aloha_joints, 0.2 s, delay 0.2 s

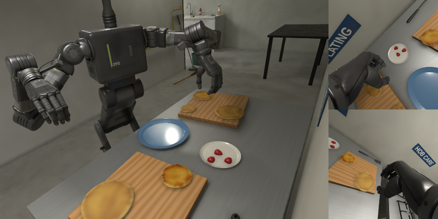R joints 7 46 34 133 63 -91 6, 382 -380 282, 31 6 -95, 93 16 32, 34, tips 16 23 124, 21 71 125, 4 74 125, -12 72 122, -28 74 109. L joints 85 37 -71 102 66 -98 68, 493 143 248, -24 -4 -97, -96 -15 24, 34, tips 16 -23 124, 21 -71 125, 4 -74 125, -12 -72 122, -27 -74 109. Torso joints 324. Base. Camera 1024 -434 579, -73 50 -47, 60 80 -8
[1.484, 0.644, -1.244, 1.776, 1.151, -1.702, 1.189, 0.36, 0.016, -0.023, 0.124, 0.021, -0.071, 0.125, 0.004, -0.074, 0.125, -0.012, -0.072, 0.122, -0.027, -0.074, 0.109, 0.129, 0.803, 0.598, 2.314, 1.100, -1.589, 0.109, 0.36, 0.016, 0.023, 0.124, 0.021, 0.071, 0.125, 0.004, 0.074, 0.125, -0.012, 0.072, 0.122, -0.028, 0.074, 0.109, 0.324, 0.000, 0.000, 0.000]

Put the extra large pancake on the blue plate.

[1.389, 0.812, -1.248, 1.572, 1.233, -1.611, 0.962, 0.26, 0.015, -0.023, 0.124, 0.021, -0.071, 0.125, 0.004, -0.070, 0.125, -0.012, -0.070, 0.122, -0.027, -0.073, 0.109, -0.086, 0.466, 0.590, 2.096, 1.129, -1.134, -0.489, 0.26, 0.015, 0.023, 0.124, 0.021, 0.071, 0.125, 0.004, 0.070, 0.125, -0.012, 0.071, 0.122, -0.028, 0.073, 0.109, 0.323, 0.000, 0.000, 0.000]
